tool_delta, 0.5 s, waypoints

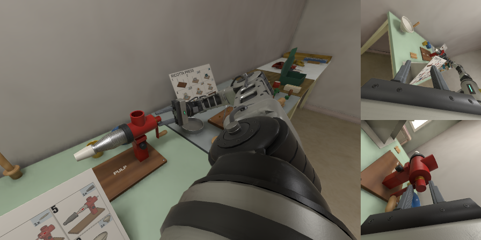R -87 333 505, -89 5 -46, -16 -97 20, 40. L -557 245 -248, 15 32 93, 70 -70 13, 51. Base. Head -63 34. Camera 498, 0 56 83, 100 0 0

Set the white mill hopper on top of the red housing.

R500500482500500499501 L500500500500499499500 B500500500
